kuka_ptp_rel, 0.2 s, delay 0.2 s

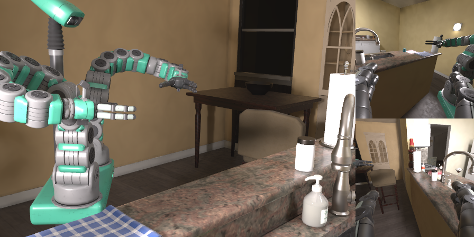R joints 99 0 28 30 24 31 -19, 234 -453 214, 91 40 -7, 40 -91 1, 126, tips 0 -75 146, 12 74 147, -12 74 147. L joints 4 3 28 25 28 30 -12, 447 74 215, -11 -99 -7, -99 10 6, 126, tips 0 75 145, 12 -74 147, -12 -74 147. Camera 305 -1628 430, 8 98 -20, 100 -8 2

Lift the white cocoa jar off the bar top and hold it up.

R: PTP_REL {A1 -1.70, A2 -0.98, A3 -2.34, A4 0.21, A5 2.93, A6 -1.24, A7 4.65}
R: GRIP(102.0)
R: SET_thumb({thumb_x 0.0, thumb_y 3.2, thumb_z -0.6})
R: SET_index({index_x 0.0, index_y -5.3, index_z -0.6})
R: SET_middle({middle_x 0.0, middle_y -5.3, middle_z -0.6})
L: PTP_REL {A1 -3.44, A2 0.21, A3 0.31, A4 0.34, A5 0.86, A6 -2.10, A7 -1.63}
L: GRIP(100.4)
L: SET_thumb({thumb_x 0.0, thumb_y -4.2, thumb_z 0.4})
L: SET_index({index_x 0.0, index_y 5.6, index_z 0.4})
L: SET_middle({middle_x 0.0, middle_y 5.6, middle_z 0.4})
